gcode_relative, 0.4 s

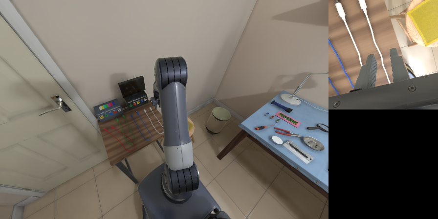R 544 -178 119, 19 -1 -98, -7 -100 0, 24. Base. Camera 8 109 743, 57 -37 -73, -54 -84 0

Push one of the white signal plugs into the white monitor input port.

G91 G1 X75.4 Y20.0 Z-52.7 A-0.1 B-1.9 C-0.9 S24.3
